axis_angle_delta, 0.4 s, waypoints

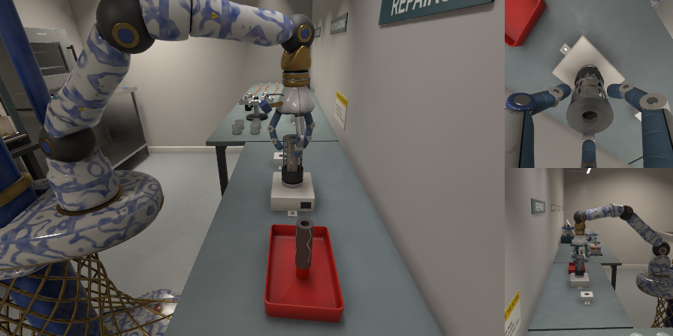R 609 -59 153, -1 0 -100, 3 100 0, 56, tips 0 -36 146, 31 18 146, -31 18 146. Camera 436 -636 388, 10 89 -44, 99 -14 -5

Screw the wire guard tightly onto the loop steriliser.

position: 0.0 0.1 0.0; rotation: 0.00 0.00 1.00 54.9; gripper: 5.6; thumb: 0.0 0.0 0.0; index: 0.0 0.0 0.0; middle: 0.0 0.0 0.0
